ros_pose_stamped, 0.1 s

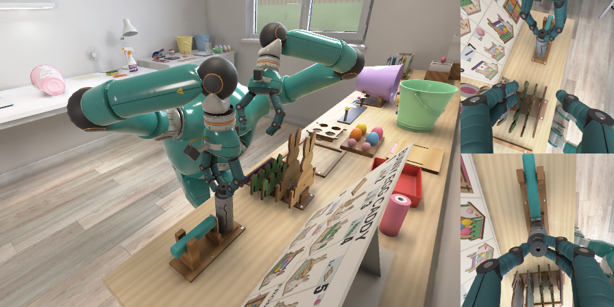R 500 -249 921, 0 1 -100, -97 -23 0, 19, tips 0 -19 145, 12 17 147, -12 18 147. L 412 -88 989, 28 -42 -86, -86 -51 -3, 59, tips 0 39 145, 12 -37 146, -12 -37 146. Base. Camera 883 -472 1261, -73 46 -50, 55 84 -3
right_pose: {position: {x: 0.4999, y: -0.2487, z: 0.9205}, orientation: {x: -0.783, y: 0.622, z: 0.003, w: 0.004}}
right_gripper: {position: 0.0190}
right_thumb: {thumb_x: 0.0000, thumb_y: -0.0187, thumb_z: 0.1454}
right_index: {index_x: 0.0115, index_y: 0.0171, index_z: 0.1468}
right_middle: {middle_x: -0.0115, middle_y: 0.0178, middle_z: 0.1469}
left_pose: {position: {x: 0.4124, y: -0.0883, z: 0.9887}, orientation: {x: 0.836, y: -0.483, z: 0.232, w: 0.117}}
left_gripper: {position: 0.0592}
left_thumb: {thumb_x: 0.0000, thumb_y: 0.0388, thumb_z: 0.1453}
left_index: {index_x: 0.0115, index_y: -0.0374, index_z: 0.1464}
left_middle: {middle_x: -0.0115, middle_y: -0.0375, middle_z: 0.1464}
base: {forward: 0.0000, left: 0.0000, turn_left: 0.000}

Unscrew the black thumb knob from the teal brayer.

right_pose: {position: {x: 0.4999, y: -0.2487, z: 0.9196}, orientation: {x: -0.720, y: 0.694, z: 0.002, w: 0.004}}
right_gripper: {position: 0.0218}
right_thumb: {thumb_x: 0.0000, thumb_y: -0.0207, thumb_z: 0.1454}
right_index: {index_x: 0.0115, index_y: 0.0191, index_z: 0.1468}
right_middle: {middle_x: -0.0115, middle_y: 0.0198, middle_z: 0.1469}
left_pose: {position: {x: 0.4122, y: -0.0885, z: 0.9886}, orientation: {x: 0.836, y: -0.483, z: 0.232, w: 0.117}}
left_gripper: {position: 0.0594}
left_thumb: {thumb_x: 0.0000, thumb_y: 0.0388, thumb_z: 0.1454}
left_index: {index_x: 0.0115, index_y: -0.0377, index_z: 0.1464}
left_middle: {middle_x: -0.0115, middle_y: -0.0377, middle_z: 0.1464}
base: {forward: -0.0002, left: 0.0000, turn_left: 0.000}
